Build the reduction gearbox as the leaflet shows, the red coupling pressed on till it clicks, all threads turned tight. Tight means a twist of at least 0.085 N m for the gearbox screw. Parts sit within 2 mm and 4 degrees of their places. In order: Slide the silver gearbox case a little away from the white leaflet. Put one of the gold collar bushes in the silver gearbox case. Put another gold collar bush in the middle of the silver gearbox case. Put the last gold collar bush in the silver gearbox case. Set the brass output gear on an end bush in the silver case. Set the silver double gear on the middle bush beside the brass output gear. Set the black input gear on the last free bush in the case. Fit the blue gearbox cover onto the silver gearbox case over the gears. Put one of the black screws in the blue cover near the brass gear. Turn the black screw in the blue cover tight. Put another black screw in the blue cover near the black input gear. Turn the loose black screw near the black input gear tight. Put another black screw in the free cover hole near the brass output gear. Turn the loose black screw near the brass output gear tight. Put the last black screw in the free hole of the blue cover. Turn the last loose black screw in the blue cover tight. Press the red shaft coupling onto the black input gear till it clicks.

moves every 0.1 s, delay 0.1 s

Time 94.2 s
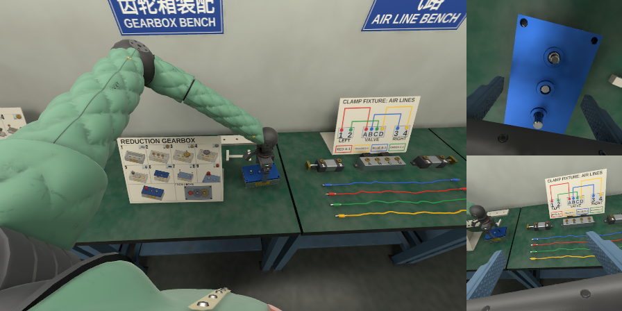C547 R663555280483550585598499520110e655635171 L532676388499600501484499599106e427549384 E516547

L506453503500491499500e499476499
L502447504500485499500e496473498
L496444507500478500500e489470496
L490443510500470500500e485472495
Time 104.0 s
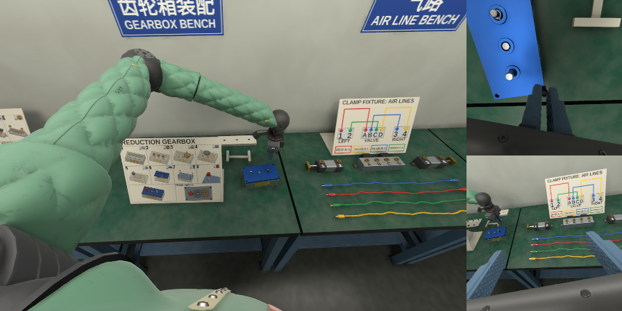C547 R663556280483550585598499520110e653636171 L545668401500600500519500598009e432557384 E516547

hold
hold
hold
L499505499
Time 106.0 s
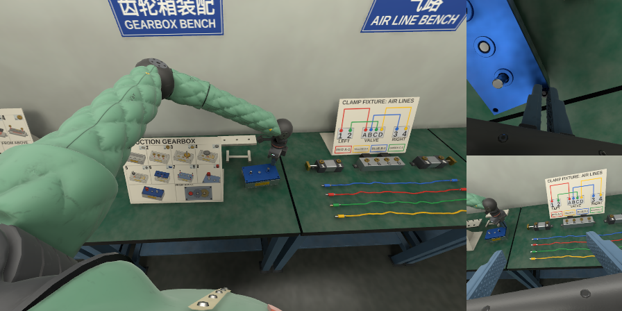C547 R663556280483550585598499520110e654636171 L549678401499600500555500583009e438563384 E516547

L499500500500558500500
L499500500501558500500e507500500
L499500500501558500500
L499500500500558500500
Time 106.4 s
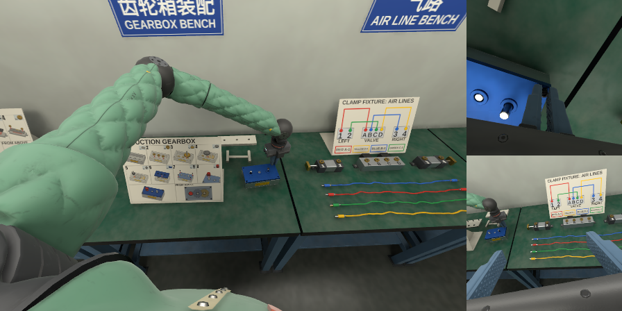C547 R663556280483550585598499520110e654636171 L548678401500600500600500506009e439561384 E516547

L499500500500556500500
L499500500500557500500e508501500
L499500500500558500500
L500500500500557500500
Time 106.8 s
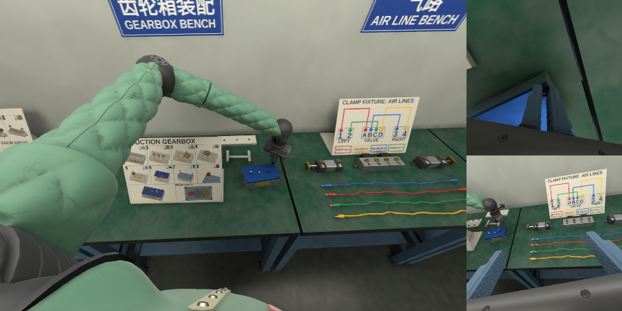C547 R663556280483550585598499520110e654636171 L548678401499600500580501440008e439561384 E516547

L499500500500558499500e506502500
L499500500500556499500
L499500500500558500500
L499500500500558500500
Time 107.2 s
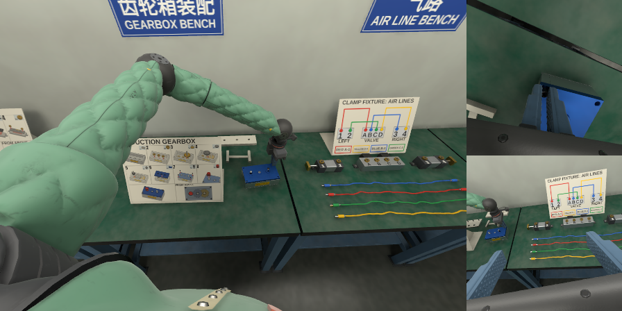C547 R663556280483550585598499520110e654636171 L548678401499600500501500400008e440560385 E516547

L500500500500557500500e508502500
L500500500500557500500
L500500500500557500500
L499500500500558499500
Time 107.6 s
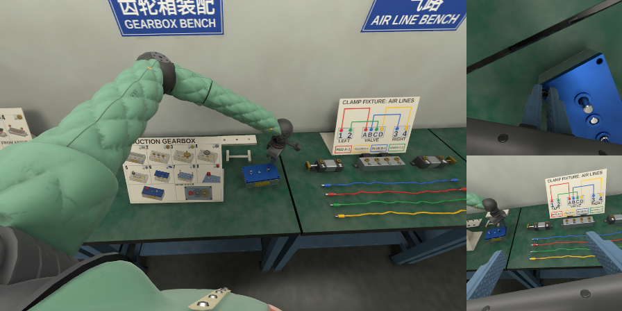C547 R663555280483550585598499520110e654635172 L549678401499600500428500431008e440559385 E516547

L499499500500557499500e506502500
L499499499500557500500
L500499499500558500500
L500499499500558500500
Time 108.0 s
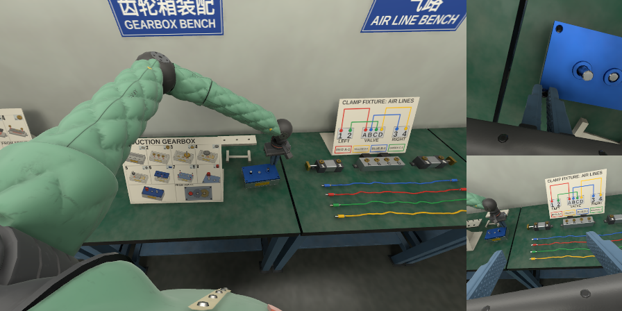C547 R663556280483550585598499520110e654636171 L548678400500600500400500505008e440559384 E516547

L499499499500557500500e508502500
L499499500500557500500
L499499500500557500500
L499499500500556500500
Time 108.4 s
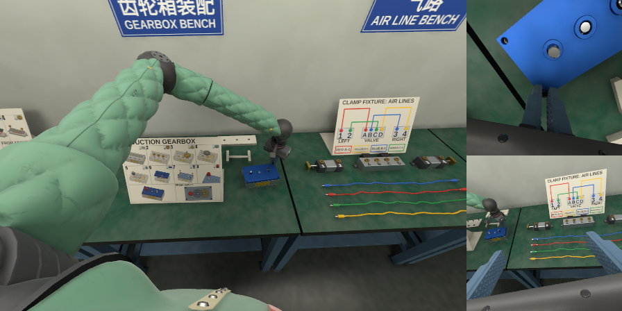C547 R663556280483550585598499520110e654636171 L548678400500600500428500570008e440558384 E516547

L499499500500547500500e508503500
L499499500500525500500
hold
hold
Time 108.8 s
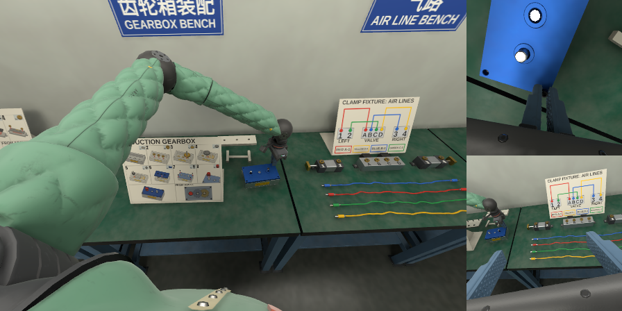C547 R663556280483550585598499520110e654636171 L548678400500600500473500596008e441558385 E516547

L499499500500500500510
L499499500500500500506
hold
L499499499
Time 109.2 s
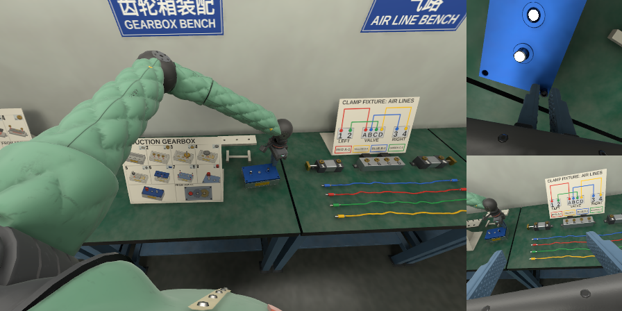C547 R663556280483550585598499520110e654636171 L549678401499600500474500596014e441558384 E516547

L499498499500497499500
L498498499500479499500
L498498499501458500500
L499498499500446500500e507505500
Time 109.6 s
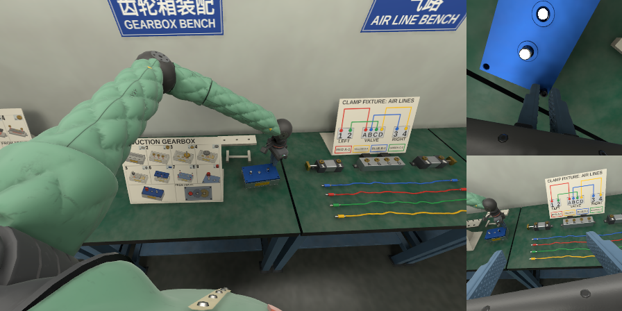C547 R663556280483550585598499520110e654636171 L548678400500600500446500584014e440558384 E516547

L500498499500445500500
L499499499500443500500
L499498499500443500500
L498498499500443499500e506503500
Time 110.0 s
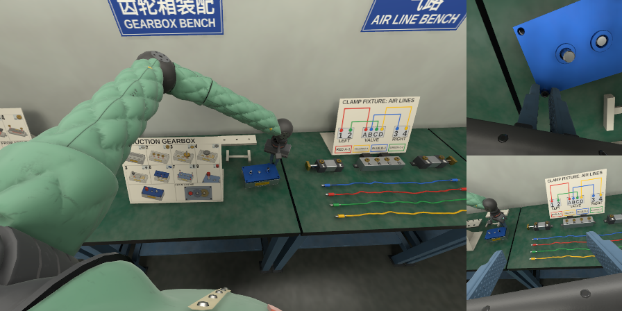C547 R663555280483550585598499520110e654635171 L548678400499600500404499530014e440558384 E516547

L499498499501444499500
L499498499501444500500
L499499499500444500500
L499498500500442500500
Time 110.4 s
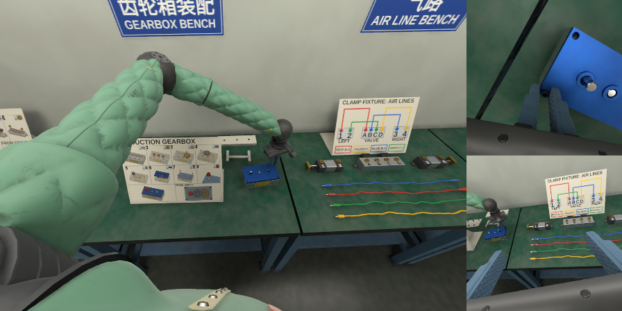C547 R663556280483550585598499520110e654636171 L549678400500600500413500451014e440558384 E516547

L499499499500443500500e506504500
L498499499500443500500
L499498499501445499500
L499497500501443499500
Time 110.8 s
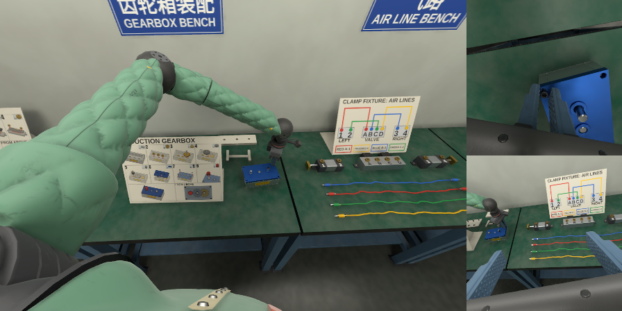C547 R663555280483550585598499520110e654635171 L548677400500600500485500401014e439558384 E516547

L499499499500443500500e504505499
L498499499500444500500
L499498499500444500500
L499500499500443500500e506505500
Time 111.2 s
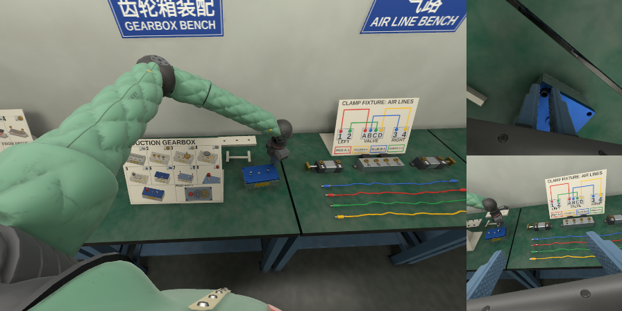C547 R663557280483550585598499520110e653637171 L548679400500600500562500421014e439561384 E516547

L499498500501442500500
L499498500501443500500
L499498499500443500500
L499498499500444500500e503506499
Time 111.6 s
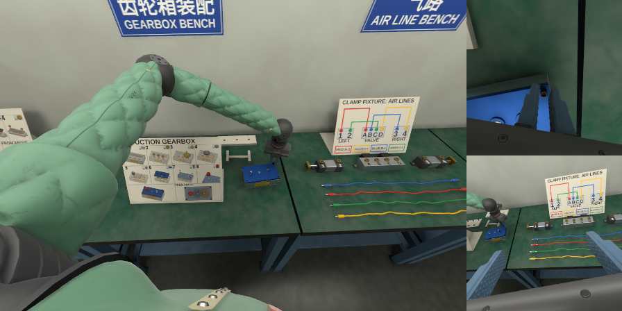C547 R663556280483550585598499520110e653636171 L548678400500600500600500493014e438561384 E516547

L499498499500444500500
L498498499500443500500e506504500
L498500499500444500500
L499498500501444500500
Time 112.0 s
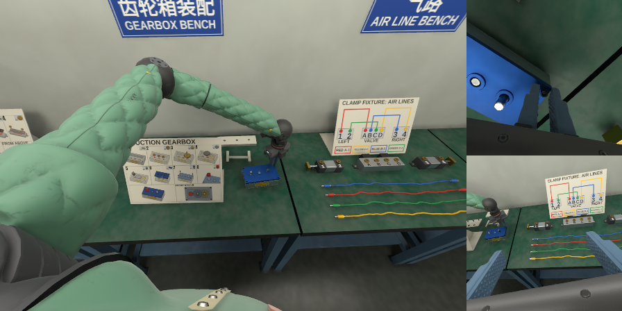C547 R663556280483550585598499520110e653636171 L548678400500600500581500559014e439561384 E516547

L500497500501443500500
L499498499500452500500e505505500
L498499499500473499500
hold
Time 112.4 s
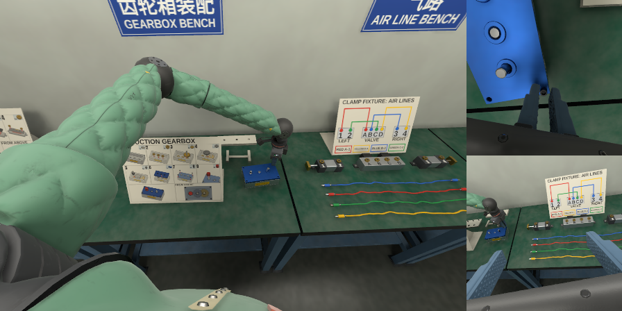C547 R663555280483550585598499520110e654635171 L549677400500600500519500598014e438561384 E516547

hold
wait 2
L499498499500500500486
hold
hold
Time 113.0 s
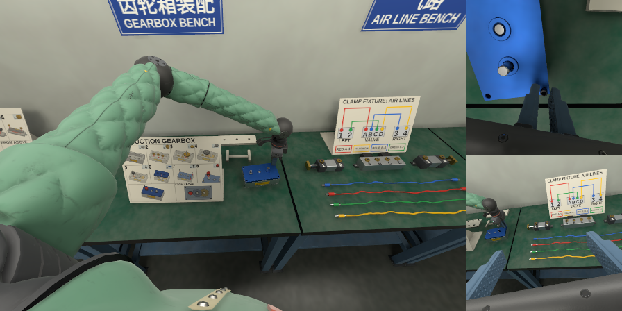C547 R663555280483550585598499520110e654635171 L549676400500600500518500598014e438561384 E516547

hold
L499499499500502500500
L499499499500519500500
L499499499500540500500
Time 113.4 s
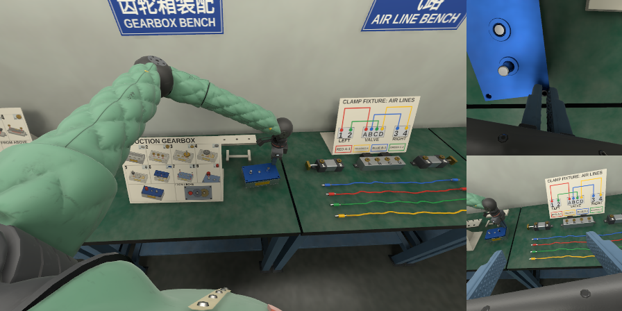C547 R663555280483550585598499520110e654635171 L549676400500600500522500598009e438561384 E516547

L499499499500552500500e509500500
L499499500500556500500
L499499500500557500500
L499499500500557500500
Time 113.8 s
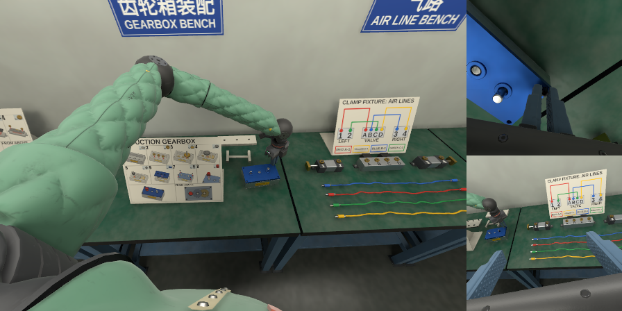C547 R663556280483550585598499520110e654636171 L549677400500600500582500558009e438561384 E516547

L499499500500557500500e508501500
L499499500500557500500
L499499500501556500500
L499499500501556500500
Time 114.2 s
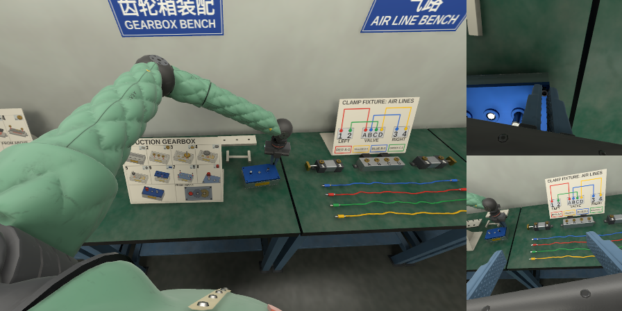C547 R663556280483550585598499520110e654636171 L548678400500600500595500470009e439561384 E516547

L499499500500557500500e507501500
L500499500500556500500
L500499500500558500500
L500499500500557499500e507502500
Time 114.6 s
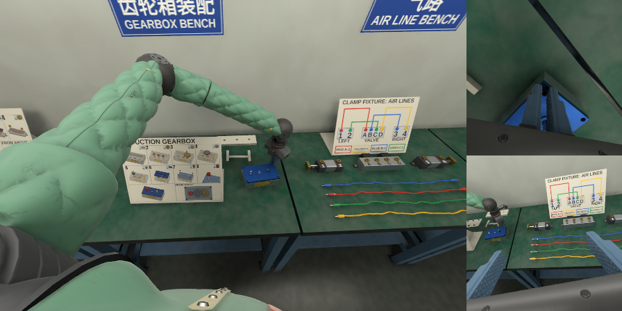C547 R663556280483550585598499520110e654636171 L548677400499600500553501415009e439560384 E516547

L500499499500557499500
L500499499500556499500
L500499499500556500500
L500499499500557500500e508501500
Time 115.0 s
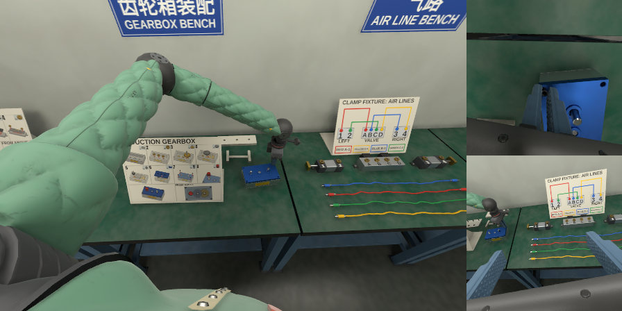C547 R663556280483550585598499520110e654636171 L548678400500600500474500403009e440559384 E516547

L500499499500558500500
L500499499500557500500
L500499499499557500500
L500499499499557500500e507503500
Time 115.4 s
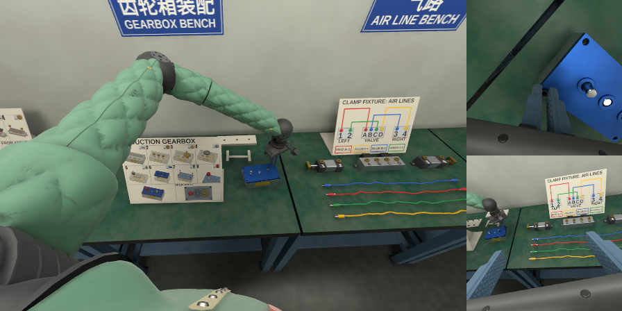C547 R663556280483550585598499520110e654636171 L548677401499600501411500454009e440558384 E516547

L499499499500556500500
L499499499500556500500
L499499499499557500500
L499499499499557500500e507502500
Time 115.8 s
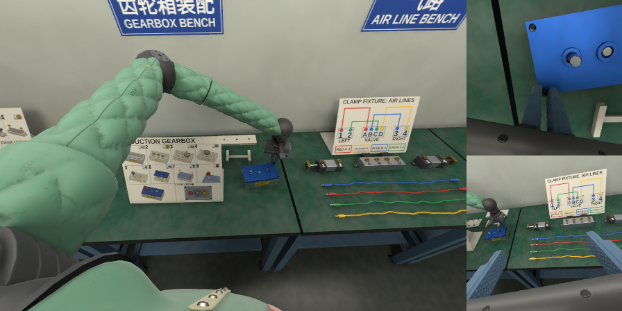C547 R663555280483550585598499520110e654635171 L548677401499600500405499533009e440558384 E516547

L499499499500556500500
L499499499500556500500
L499499499500550500500
L499499499500529500500
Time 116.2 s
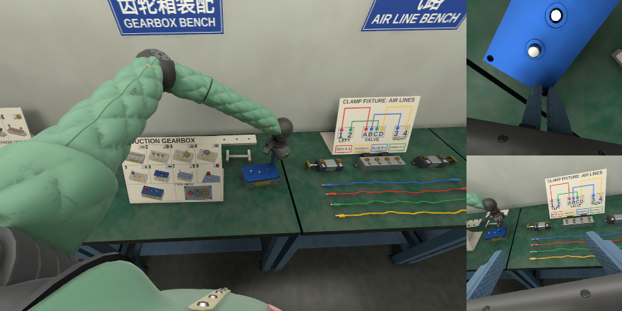C547 R663555280483550585598499520110e654635171 L548677400499600500466499594009e440557384 E516547

hold
hold
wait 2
L499499499500500499510
L499499499500501499506
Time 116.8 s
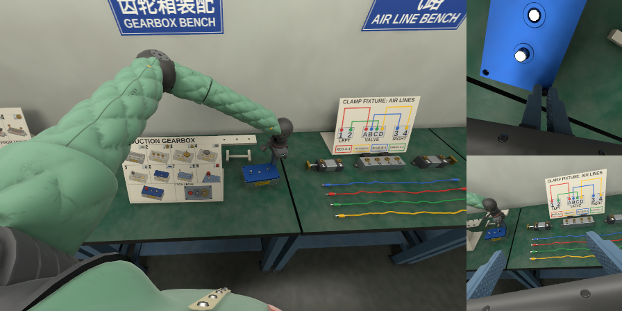C547 R663555280483550585598499520110e654635171 L549677400499600500473499596009e440557384 E516547

L499499499500500500500
hold
L499498499500493500500
L498498500500473500500
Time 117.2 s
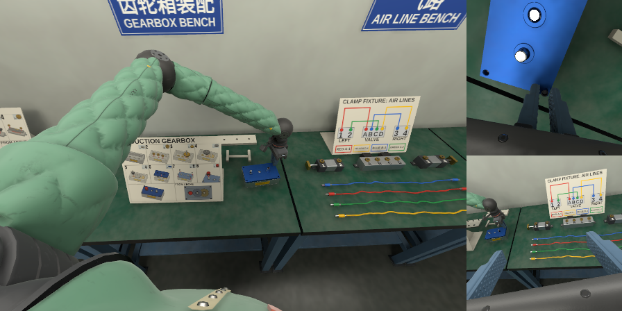C547 R663555280483550585598499520110e654635171 L549677400500600500473500596015e440557384 E516547

L498499500500454500500
L499499499500445500500e506505500
L499499499500444500500
L499498499501444500500
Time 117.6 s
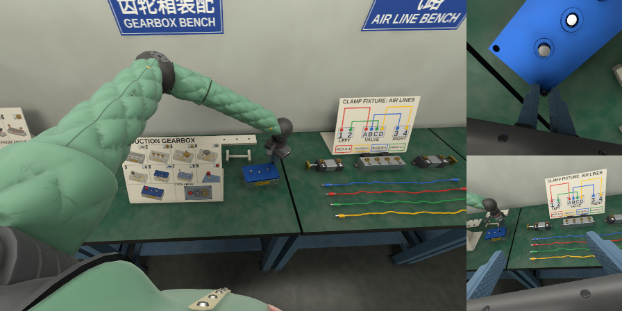C547 R663554280483550585598499520110e655634172 L549676400499600500421500561015e440557384 E516547

L499498499501443499500e505505500
L499499499500444499500
L499498500500443499500
L499498500500443500500e507505500
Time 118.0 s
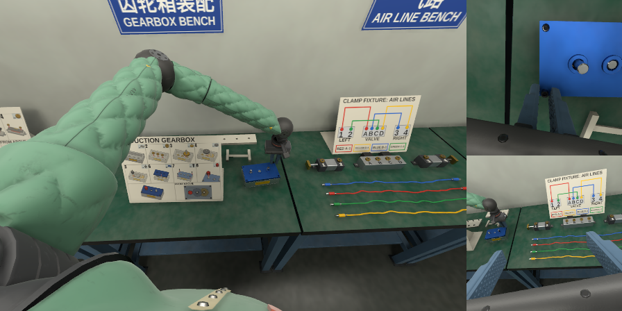C547 R663554280483550585598499520110e655634172 L548676400500600500401500485015e439558384 E516547

Re498498500 L499499499500442500500
L499499499500444500500
L499498499501444500500
L498500498501443500500
